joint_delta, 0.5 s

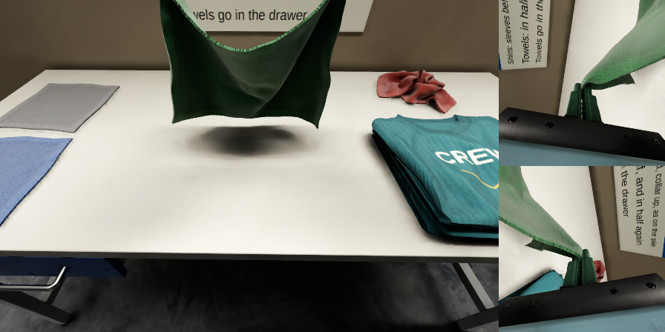R joints 147 23 -85 66 76 -80 -46, 725 -164 1139, 66 1 -75, 75 -2 66, 3. L joints 144 21 -80 64 72 -83 -49, 730 158 1142, 67 -1 -74, -74 2 -67, 4. Torso joints 314. Base. Head 0 46. Camera 223 0 1216, 70 0 -72, 0 -100 0

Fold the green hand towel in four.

R500501500502499501501497 L500501500502499501501498 B500500500
